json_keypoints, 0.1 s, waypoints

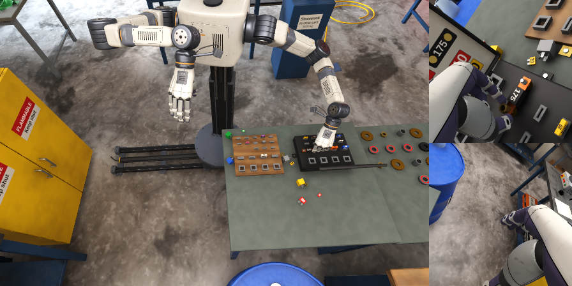R 521 19 1379, 0 0 -100, 100 0 0, 96, tips 15 -12 123, 21 106 124, 4 106 125, -13 107 122, -28 104 102. L 341 576 956, -1 0 -100, -97 25 1, 6, tips 14 -32 124, 16 -63 125, 6 -44 65, -10 -41 58, -22 -41 53. Base. Camera 1008 240 2019, -48 -14 -86, -22 98 -4
{"right": {"points": [521.1, 19.2, 1499.5, 463.0, 19.3, 1379.5, 579.0, 19.2, 1379.5], "thumb": [15.0, -12.0, 123.1], "index": [21.1, 105.6, 124.2], "middle": [4.0, 106.3, 125.3], "ring": [-12.5, 106.7, 121.6], "little": [-28.1, 104.4, 102.2]}, "left": {"points": [341.9, 575.2, 1076.3, 328.5, 579.0, 956.4, 354.0, 572.4, 956.2], "thumb": [14.5, -32.0, 123.9], "index": [16.4, -63.0, 125.5], "middle": [6.5, -43.6, 65.3], "ring": [-9.7, -40.7, 57.5], "little": [-21.8, -40.9, 52.9]}, "base": [0.0, 0.0, 0.000]}

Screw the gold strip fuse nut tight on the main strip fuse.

{"right": {"points": [521.2, 17.9, 1498.8, 463.2, 18.0, 1378.8, 579.2, 17.9, 1378.8]}, "left": {"points": [342.7, 574.9, 1078.6, 327.9, 572.1, 958.7, 355.5, 577.7, 958.5], "thumb": [14.4, -30.4, 123.9], "index": [16.3, -63.6, 125.5], "middle": [6.5, -44.1, 69.0], "ring": [-9.7, -41.2, 60.6], "little": [-20.8, -38.9, 55.9]}, "base": [0.2, -0.5, 0.000]}
